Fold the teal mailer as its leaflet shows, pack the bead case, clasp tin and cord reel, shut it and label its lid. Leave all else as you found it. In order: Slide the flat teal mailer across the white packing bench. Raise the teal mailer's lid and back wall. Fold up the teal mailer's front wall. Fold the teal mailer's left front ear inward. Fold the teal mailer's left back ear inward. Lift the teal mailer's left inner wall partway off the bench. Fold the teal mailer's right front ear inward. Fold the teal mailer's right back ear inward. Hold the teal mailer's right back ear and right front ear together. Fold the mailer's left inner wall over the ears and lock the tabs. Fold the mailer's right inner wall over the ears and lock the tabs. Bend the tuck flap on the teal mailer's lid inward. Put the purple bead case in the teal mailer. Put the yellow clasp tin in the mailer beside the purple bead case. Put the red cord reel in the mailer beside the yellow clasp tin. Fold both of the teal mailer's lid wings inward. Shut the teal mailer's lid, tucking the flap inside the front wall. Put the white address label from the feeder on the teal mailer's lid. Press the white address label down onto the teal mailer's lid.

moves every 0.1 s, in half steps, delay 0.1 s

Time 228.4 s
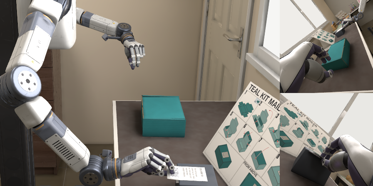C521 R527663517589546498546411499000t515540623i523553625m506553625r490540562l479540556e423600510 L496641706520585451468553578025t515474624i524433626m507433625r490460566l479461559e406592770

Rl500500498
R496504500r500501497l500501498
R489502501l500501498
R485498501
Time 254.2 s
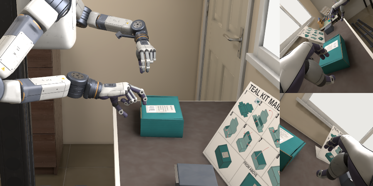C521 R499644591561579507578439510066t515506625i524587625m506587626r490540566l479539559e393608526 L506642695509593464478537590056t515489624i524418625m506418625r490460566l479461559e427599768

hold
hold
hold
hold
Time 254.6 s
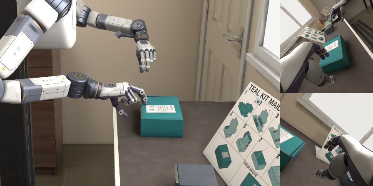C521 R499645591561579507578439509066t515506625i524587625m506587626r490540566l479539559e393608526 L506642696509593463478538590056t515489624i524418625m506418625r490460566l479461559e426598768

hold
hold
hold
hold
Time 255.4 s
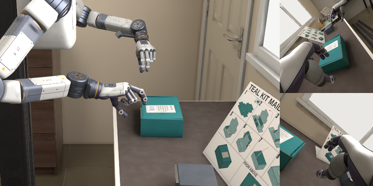C521 R499644591561579507578439509066t515506625i524587625m506587626r490540566l479539559e393608526 L506642696509593464478537590056t515489624i524418625m506418625r490460566l479461559e426598768

done
